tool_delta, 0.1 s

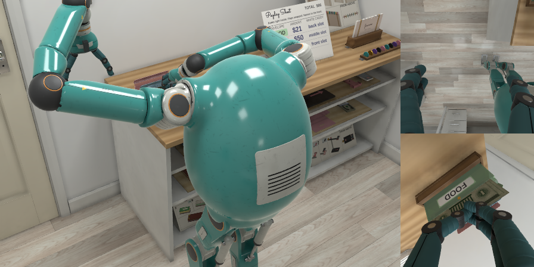R -120 933 1556, -49 72 49, -87 -45 -22, 0, tips 0 0 143, 12 3 145, -12 3 146. L -336 666 1162, -1 100 -1, 86 1 51, 126, tips 0 75 145, 12 -74 147, -12 -74 147. Base. Camera 1059, 1 60 80, 100 -2 0

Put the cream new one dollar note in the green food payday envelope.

R501500499500500500511t500484503i500511502m500512501 L500500500 B500500500
